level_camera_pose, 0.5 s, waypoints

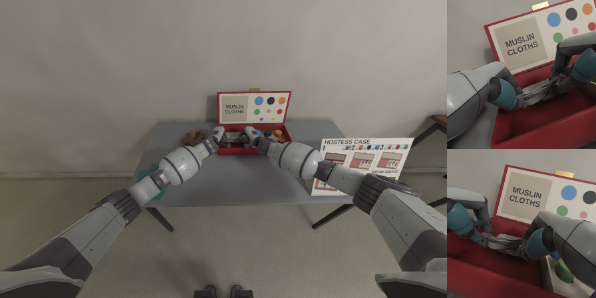R 116 690 717, -40 82 40, 0 -44 90, 0, tips 21 46 155, 24 68 156, 9 55 79. L 9 692 716, 31 86 41, 2 42 -91, 0, tips 19 -46 155, 25 -66 155, 9 -55 82. Base. Head 0 48. Camera 733, 0 74 67, 100 0 0
R529673429460582540500456590000t500500500i500500500m500500500 L502673429531586541502542409000t500500500i500500500m500500500 B500500500 E500500

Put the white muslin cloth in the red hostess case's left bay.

R529673430460583538500458591000t501517494i503483494 L502674430531587539502541409000t503486496i501510497m500500499
